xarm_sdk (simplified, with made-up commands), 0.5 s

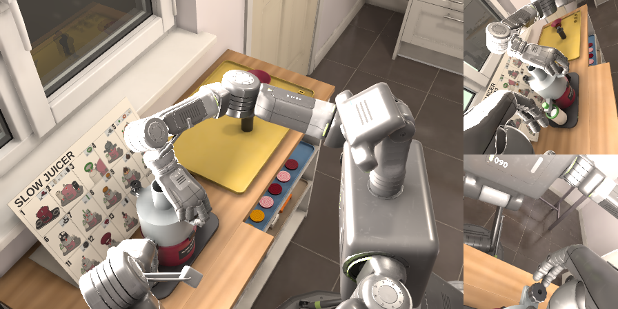R 435 8 1021, 0 0 -100, -83 55 0, 34, tips 15 22 124, 24 71 125, 6 71 125, -10 40 66, -21 40 59. L 461 261 1153, 0 -1 -100, -20 98 -1, 32, tips 15 -23 124, 24 -70 125, 6 -70 125, -10 -40 66, -22 -39 59. Base. Camera 261 667 1957, 8 -67 -74, -99 -13 0
right.set_servo_cartesian([434.9, 8.1, 1021.1, 179.9, 0.1, -123.6])
right.set_gripper_position(297)
right.move_thumb(14.9, 22.3, 124.2)
right.move_index(23.9, 71.0, 125.3)
right.move_middle(6.0, 70.8, 125.3)
right.move_ring(-9.8, 40.3, 66.2)
right.move_little(-21.1, 39.6, 59.4)
left.set_servo_cartesian([460.6, 261.3, 1153.4, -179.7, -0.2, -168.7])
left.set_gripper_position(280)
left.move_thumb(15.0, -23.4, 124.1)
left.move_index(23.9, -69.9, 125.2)
left.move_middle(6.4, -70.0, 124.9)
left.move_ring(-10.0, -40.2, 66.0)
left.move_little(-21.7, -39.4, 59.5)
base.move(0.0, 0.0, 0.0)

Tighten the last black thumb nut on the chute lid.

right.set_servo_cartesian([435.0, 8.2, 1021.0, 180.0, 0.0, -123.7])
right.set_gripper_position(41)
right.move_thumb(17.0, 48.0, 117.4)
right.move_index(22.3, 54.7, 122.2)
right.move_middle(6.0, 55.7, 121.4)
right.move_ring(-9.7, 40.1, 63.4)
right.move_little(-20.8, 39.1, 57.1)
left.set_servo_cartesian([460.6, 261.5, 1153.3, -179.6, -0.2, -168.7])
left.set_gripper_position(284)
left.move_thumb(14.8, -23.5, 124.1)
left.move_ring(-10.1, -40.2, 66.2)
left.move_little(-21.0, -39.4, 58.8)
